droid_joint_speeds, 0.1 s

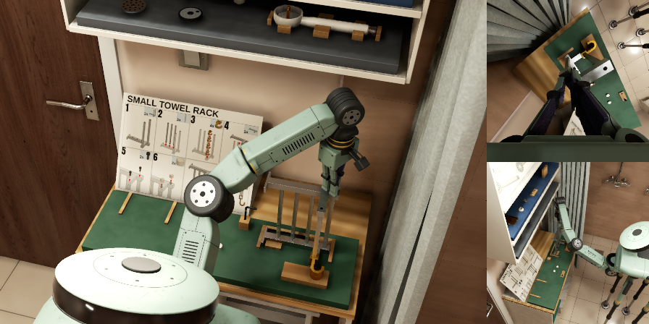R joints -7 118 76 59 71 115 66, 730 -259 280, 0 -1 -100, -80 59 0, 9. Torso joints 607. Base. Camera -354 -265 1375, 71 15 -69, 22 -97 1

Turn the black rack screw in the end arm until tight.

[0.07, 0.04, 0.08, -0.10, -0.04, -0.01, 2.28, 1.00, 0.005, 0.000, 0.000, 0.00]
